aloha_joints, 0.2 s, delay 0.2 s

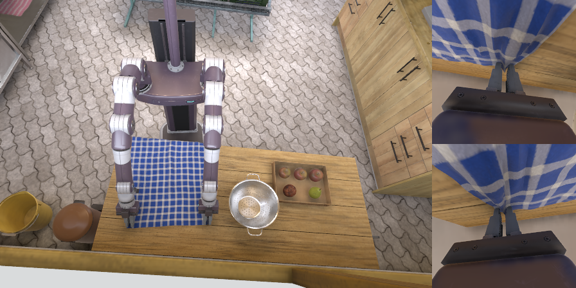R joints 5 72 21 43 -3 6 3, 716 -250 20, 61 -6 -79, 10 100 0, 13. L joints -5 84 3 45 -1 11 1, 737 124 19, 60 -6 -80, 9 100 0, 14. Torso joints 757. Camera 868 51 1208, -42 12 -90, 9 99 9
[-0.096, 1.460, 0.052, 0.783, -0.010, 0.200, 0.018, 0.15, 0.091, 1.252, 0.364, 0.758, -0.054, 0.106, 0.060, 0.14, 0.757]

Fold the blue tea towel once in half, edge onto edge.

[-0.109, 1.445, 0.059, 0.796, -0.051, 0.199, 0.063, 0.02, 0.078, 1.227, 0.386, 0.767, -0.109, 0.101, 0.121, 0.06, 0.757]
